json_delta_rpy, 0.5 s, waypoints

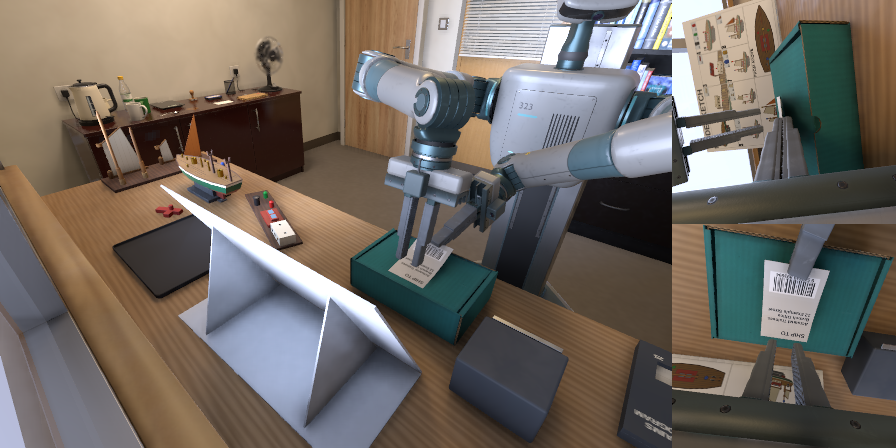R 733 -32 125, 17 0 -99, 0 100 0, 22. L 628 -29 100, 92 -18 -34, -34 0 -94, 0. Base. Camera 1184 205 492, -63 -58 -52, -67 74 -1

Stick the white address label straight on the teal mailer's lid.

{"right": {"position": {"x": 0.0, "y": 0.0, "z": -16.0}, "rotation": {"roll": 0.0, "pitch": -0.1, "yaw": 0.4}}, "left": {"position": {"x": -2.8, "y": 0.1, "z": -10.0}, "rotation": {"roll": 0.0, "pitch": 0.0, "yaw": 0.5}}, "base": {"forward": 0.3, "left": -0.3, "turn_left": 0.0}}
